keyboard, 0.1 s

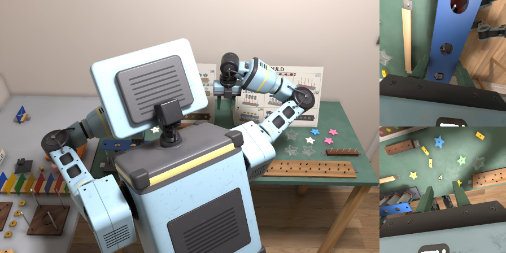R 164 913 1100, 0 100 0, 100 0 -1, 44. L -191 1032 979, 0 100 -1, -1 -1 -100, 55. Base. Camera 1164, 1 68 73, 100 -1 0

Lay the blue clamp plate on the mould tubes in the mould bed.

L> f2 x10
